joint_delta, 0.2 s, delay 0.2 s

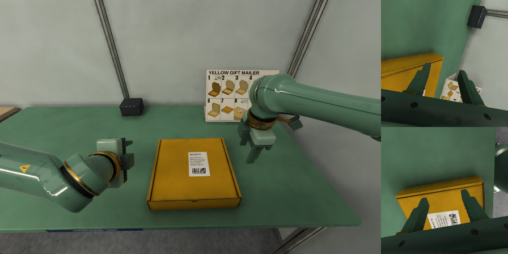R joints 101 42 -86 107 123 -112 9, 502 -180 179, 10 0 -99, -99 -4 -10, 60. L joints 114 48 -117 144 59 -103 -130, 484 188 190, 82 3 -57, 57 2 82, 50. Torso joints 278. Base. Head 0 38. Camera 177 -1 526, 79 0 -61, 0 -100 0

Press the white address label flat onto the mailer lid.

R501504499499503497497500 L500499500500501499501500 B500500500
